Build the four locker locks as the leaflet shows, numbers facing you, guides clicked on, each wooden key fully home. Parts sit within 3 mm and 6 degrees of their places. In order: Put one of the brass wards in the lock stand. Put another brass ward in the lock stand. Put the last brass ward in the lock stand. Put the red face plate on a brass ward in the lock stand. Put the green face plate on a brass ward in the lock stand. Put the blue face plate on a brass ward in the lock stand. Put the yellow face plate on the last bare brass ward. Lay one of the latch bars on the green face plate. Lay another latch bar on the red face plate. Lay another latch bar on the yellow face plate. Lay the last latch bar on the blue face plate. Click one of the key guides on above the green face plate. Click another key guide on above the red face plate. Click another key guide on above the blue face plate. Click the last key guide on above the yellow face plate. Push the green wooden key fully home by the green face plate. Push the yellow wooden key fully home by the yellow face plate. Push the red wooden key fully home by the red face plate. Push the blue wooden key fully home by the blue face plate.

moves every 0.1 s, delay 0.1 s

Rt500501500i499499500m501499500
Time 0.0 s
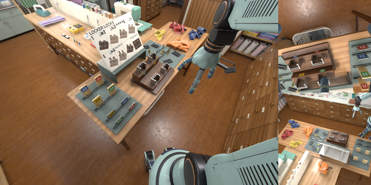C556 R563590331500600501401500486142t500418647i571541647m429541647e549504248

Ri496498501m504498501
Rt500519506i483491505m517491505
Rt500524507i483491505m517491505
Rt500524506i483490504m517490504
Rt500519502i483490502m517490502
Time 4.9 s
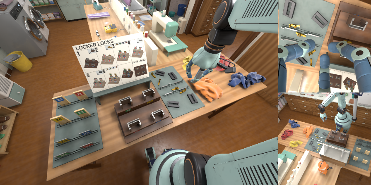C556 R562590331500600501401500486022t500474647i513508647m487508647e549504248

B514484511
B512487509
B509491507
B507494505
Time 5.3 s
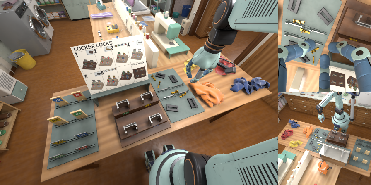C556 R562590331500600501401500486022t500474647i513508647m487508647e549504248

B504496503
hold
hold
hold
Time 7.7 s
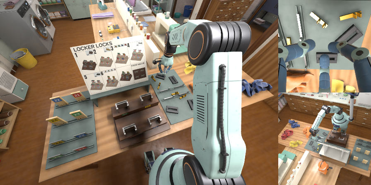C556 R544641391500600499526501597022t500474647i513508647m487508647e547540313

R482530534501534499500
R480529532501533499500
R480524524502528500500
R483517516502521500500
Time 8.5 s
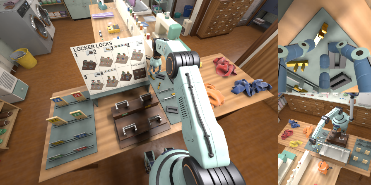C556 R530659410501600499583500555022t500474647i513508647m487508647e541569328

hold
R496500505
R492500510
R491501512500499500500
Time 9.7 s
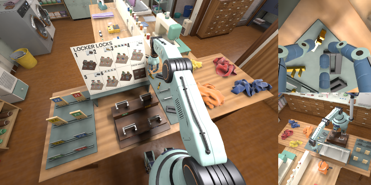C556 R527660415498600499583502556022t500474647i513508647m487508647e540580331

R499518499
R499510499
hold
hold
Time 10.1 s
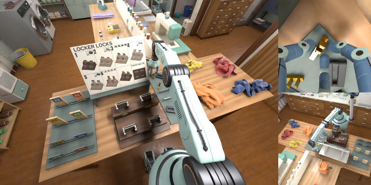C556 R526667414493600495582509556022t500474647i513508647m487508647e541589332

hold
Rt500505501i495497499m505497499
hold
Rt500505501i495497499m505497499
Rt500505501i494497498m506497498
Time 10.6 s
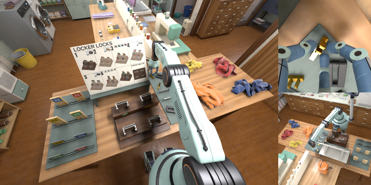C556 R526667414493600495582509556015t500477647i510506646m490506646e541589332

Rt500506500i495497498m505497498
Rt500506500i495497498
Rt500506500
Rt500506500i495497498
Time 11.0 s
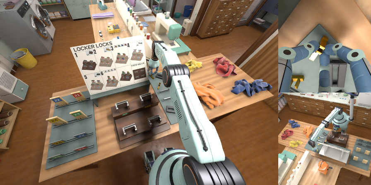C556 R526667414493600495582509556007t500481649i507504646m493504646e541589332

Rt500508499i493495496
Rt500509497i493495495
Rt500508497i493494495
hold
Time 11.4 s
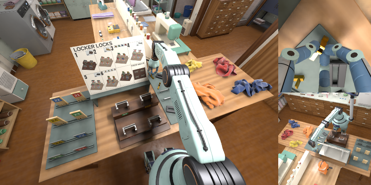C556 R526667414493600495582509556006t500483650i506504646m493504646e541589332

R500499500i494493495
R501491497
R504482492
R508473481
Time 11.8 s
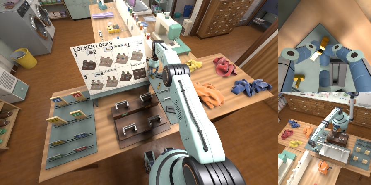C556 R526666413493600495582509556006t500483650i505504645m493504646e541586332

R512467469
R515464463
R516464461
R516464461
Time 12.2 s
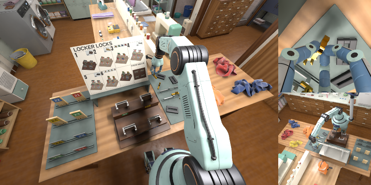C556 R531653402493600496582508556006t500483650i505504645m493504646e544558324

R516463461499499500500
R514463461499492499500
R512463460500485498500
R506466458500483497500
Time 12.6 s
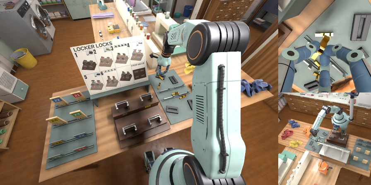C556 R538637385493600496579508560006t500483650i505504645m493504646e547535310

R499468456500482497500
R489472456500481497500
R480477456500481497500
R471485459500481497500
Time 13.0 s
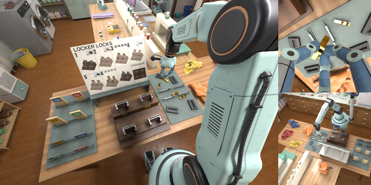C556 R538623366499600497561503580006t500483650i505504645m493504646e546519291

R463491462500481497500
R458498467500482497500
R454502471500481498500
R452505475500481498500
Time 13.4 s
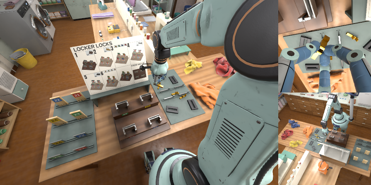C556 R523619349504600499536499593006t500483650i505504645m493504646e542512277

R450507476501481498500
R451508476501482498500
R452508476501482498500
R452508476501482498500
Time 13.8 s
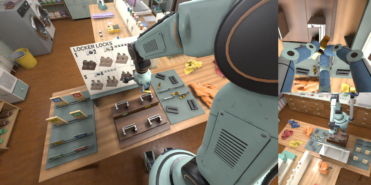C556 R502622338508600503508496600006t500483650i505504645m493504646e536512274

R451508476500482498500
R452508477500482498500
R454508478501482498500
R462506481501485499500
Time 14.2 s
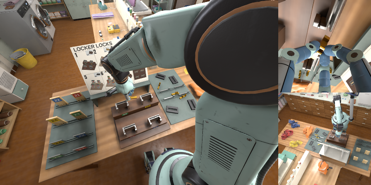C556 R481625327511599507480495598006t500483650i505504645m493504646e527514274

R472504486500490500500
R486502493500494500500
R496501498
hold
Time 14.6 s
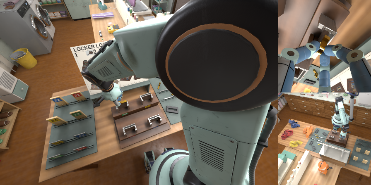C556 R468627321511599510464495593006t500483650i505504645m493504646e520516274

hold
R499503499499502494500
R498506497499503489500
R498509498499502492500
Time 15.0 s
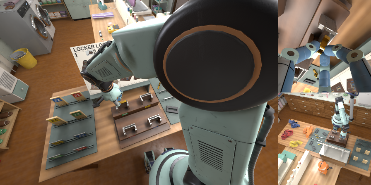C556 R468628321514599509464496593006t500483650i505504645m493504646e518517275

R499509499
R499505499
R498502499500500501500
R500503500498499506500
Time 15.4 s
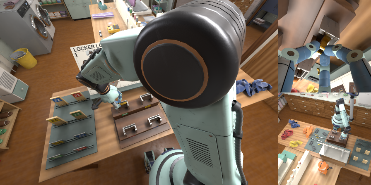C556 R467631320522597508466500594006t500483650i505504645m493504646e514520276

R504505502496499511500
R505507502496499510500
R503508502498499507500
R499506505
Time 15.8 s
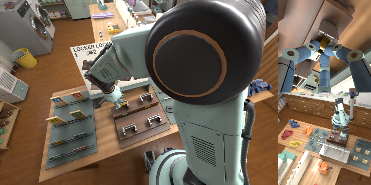C556 R468633320510599504464500593006t500483650i505504645m493504646e518518277

R497502508
R497500507
hold
Ri497499499
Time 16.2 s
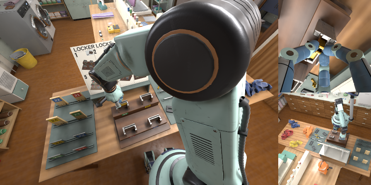C556 R467635322507600503464500593006t500481651i505502645m492503646e517519279

Ri496499498
Rt500500499i503502500m497503500
Rt500499500i504502500
R499501502500500500500t500501500i504502500m495503501
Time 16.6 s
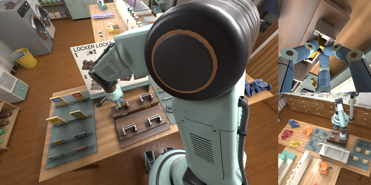C556 R467635322507600503464500593008t500480650i506504645m492504646e517519279

Rt500502500i508504504m492505504
Ri508504504m492505504
Ri508504503m492505503
Ri509505503m491505503
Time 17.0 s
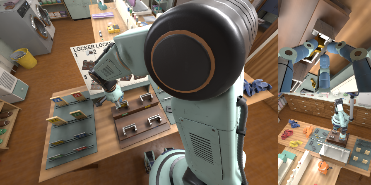C556 R467635323507600503464500593021t500478651i513508648m484509649e517519279

Rm491505502
Ri509504503m491505502
Ri509504502m492505501
Ri509504502m492505501
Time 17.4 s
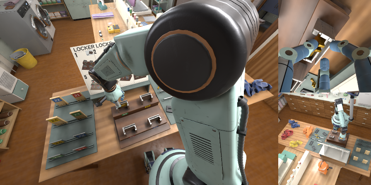C556 R467635323507600503464500593031t500478651i516509648m474515652e517519279

Ri509504503m492504501
Ri509505502m493504500
Rm493504500
Ri508505502m494503499
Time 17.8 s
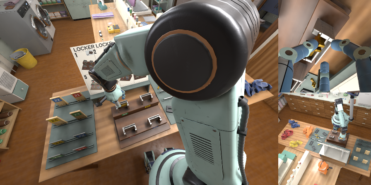C556 R467635323507600503464500593040t500478651i519510649m465520653e517519279

Ri508505502m494504499
Ri508505502m494504499
Ri509505501m493504499
Ri509505501m493504499
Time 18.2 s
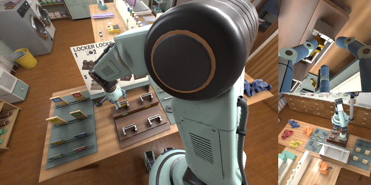C556 R467635323507600503464500593052t500478651i528516651m458525652e517519279

Ri508505501m493504499
Ri508505500m493504498
Ri507504500m493504499
Ri506504499m493504498
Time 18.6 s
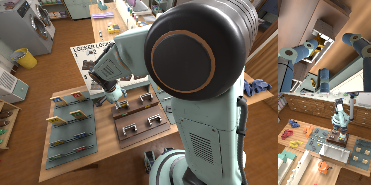C556 R467635323507600503464500593067t500478651i538522652m450529651e517519279

R500499501i506504499m493504498
R500498501i506504499m494503498
Ri507504499m494503498
Ri507504499m495503498
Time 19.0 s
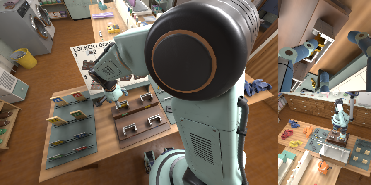C556 R467635323507600503464500593079t500478651i546526651m442534648e518519279

R500500500i506503499
Ri506503498
Ri505503498
Ri507504498
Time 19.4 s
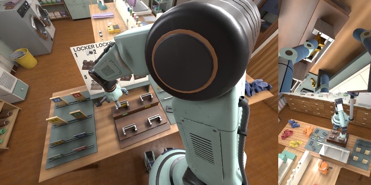C556 R467634323507600503464500593088t500478651i553530650m437536647e518519279

Ri507505498
Ri507504498
hold
hold
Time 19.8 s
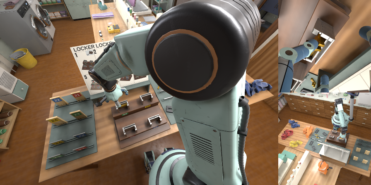C556 R467634323507600503464500593094t500478651i561535647m437537647e518519279

hold
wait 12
R500505500
R500510500
R500513501
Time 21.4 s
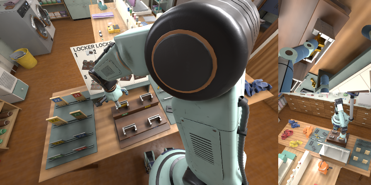C556 R467635323507600503464500593096t500478651i563536647m437537647e517519279

R499513501
R499512501
R500512501t500503499
R500513501
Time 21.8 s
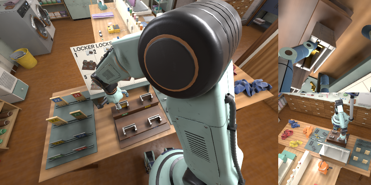C556 R467641323508600503464500593096t500478651i563536647m437537647e515521281

R500512500
R501508496
R504504491
R508500490
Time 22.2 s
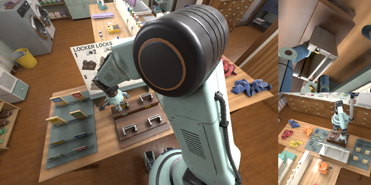C556 R468645322507600503464500593095t500479651i563536647m437537647e514523282

R510494491
R506483496
R501473501
R498472505
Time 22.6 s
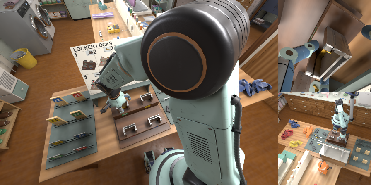C556 R471642319507600503464499593094t500480650i563536647m437537647e517520279

R497477506
R498486504
hold
hold
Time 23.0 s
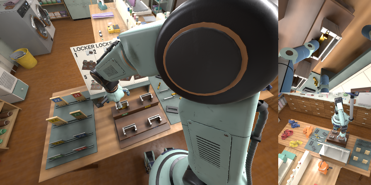C556 R470632320507600503464500593094t500480650i563536647m437537647e520517276

hold
R500493501
R500486501
R500489500
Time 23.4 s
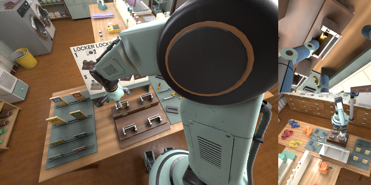C556 R470630321507600503464500593094t500480650i563536647m437537647e521517276

hold
hold
hold
Rt500496499i491495502m509495502
hold
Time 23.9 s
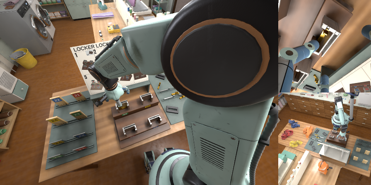C556 R470628321507600503464500593094t500480650i563536647m437537647e522516275

Rt500496499i491495502m509495502
Rt500496498i491495501m509495501
Rt500496498i491495501m509495501
Rt500497498i491495500m509495500
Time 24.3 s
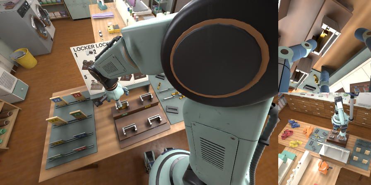C556 R470628321507600503464500593081t500476649i553530649m447531649e522516275

Rt500499499i491495500m509495500
Ri491495500m508495500
Ri493496500m507496500
Ri493496500m506496500
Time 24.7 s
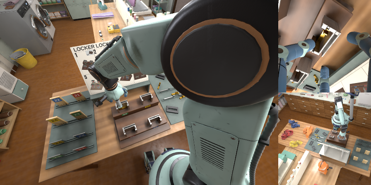C556 R470628321507600503464500593066t500473647i542524649m458525649e522516275

Ri494497500m506496500
Ri494497500m506497500
Ri494497500m506497500 B499501500
Ri494497500m505497500 B491503500
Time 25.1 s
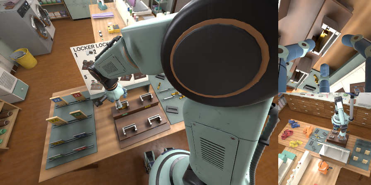C556 R470628321507600503464500593055t500473647i534520649m465520649e522516275

Ri494497500m505497500 B478507500
Ri494497500m505497500 B470510500
Ri494496500m505497500 B472510500
Ri494496500m506497500 B484506500
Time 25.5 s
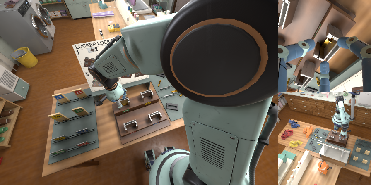C556 R470629321507600503464500593045t500473647i527516649m471517649e522516275

Ri494496499m506497500
Ri493496498m506496499
Ri493496498m506496499
Ri494496499m506496499
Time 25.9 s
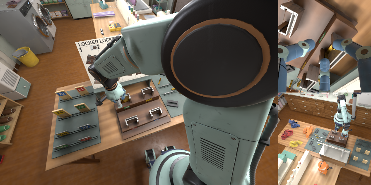C556 R470628320507600503464500593035t500473647i520512648m478513649e522516274

Ri495497499m506496499
Rm505497499
hold
Rm502499499
